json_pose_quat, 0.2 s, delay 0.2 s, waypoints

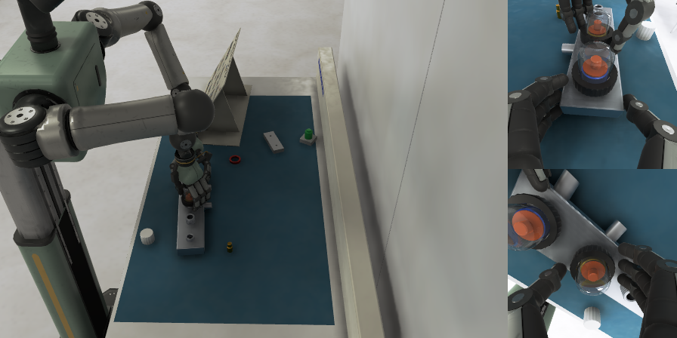R 341 56 964, 0 -1 -100, 77 -64 0, 67, tips 0 -43 145, 23 40 146, 0 41 147, -23 41 146. L 329 172 935, 11 -86 -50, -99 -12 -1, 76, tips 0 48 145, 23 -38 147, 0 -46 147, -23 -46 147. Base. Camera 583 -1103 2095, -3 75 -66, 100 2 -1
{"right": {"position": [0.341, 0.056, 0.964], "rotation": [0.003, 0.904, 0.427, -0.002], "gripper": 0.067, "thumb": [0.000, -0.043, 0.145], "index": [0.023, 0.040, 0.146], "middle": [0.000, 0.041, 0.147], "ring": [-0.023, 0.041, 0.146]}, "left": {"position": [0.329, 0.172, 0.935], "rotation": [0.328, 0.647, -0.577, 0.375], "gripper": 0.076, "thumb": [0.000, 0.048, 0.145], "index": [0.023, -0.038, 0.147], "middle": [0.000, -0.046, 0.147], "ring": [-0.023, -0.046, 0.147]}, "base": [0.000, 0.000, 0.000]}

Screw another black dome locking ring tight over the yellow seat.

{"right": {"position": [0.341, 0.056, 0.963], "rotation": [0.003, 0.905, 0.425, -0.003], "gripper": 0.048, "thumb": [0.000, -0.032, 0.145], "index": [0.023, 0.029, 0.146], "middle": [0.000, 0.031, 0.147], "ring": [-0.023, 0.030, 0.146]}, "left": {"position": [0.328, 0.171, 0.935], "rotation": [0.327, 0.646, -0.578, 0.375], "gripper": 0.061, "thumb": [0.000, 0.044, 0.145], "middle": [0.000, -0.039, 0.147], "ring": [-0.023, -0.039, 0.146]}}
